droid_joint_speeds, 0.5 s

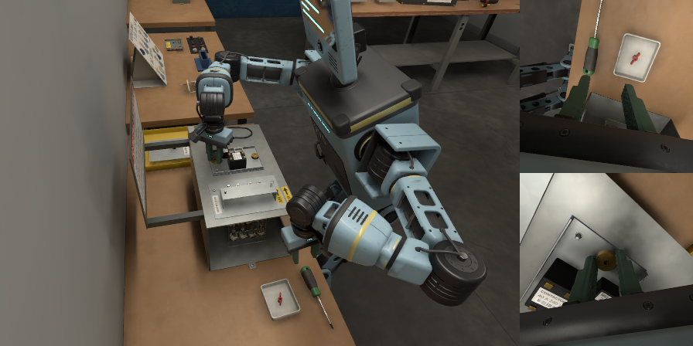R joints 118 23 -87 99 94 -94 25, 478 -66 985, -1 0 -100, 77 -63 -1, 25. L joints 120 82 -94 135 -82 95 -34, 312 350 955, -14 0 -99, 99 5 -14, 42. Torso joints 421. Base. Camera 618 822 1715, -24 -71 -66, -96 27 6

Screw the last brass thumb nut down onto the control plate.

[0.04, 0.00, -0.05, -0.01, 0.04, 0.03, 2.12, 1.00, 0.00, 0.00, 0.00, 0.00, 0.00, 0.00, 0.00, 0.62, 0.000, 0.000, 0.000, 0.000]
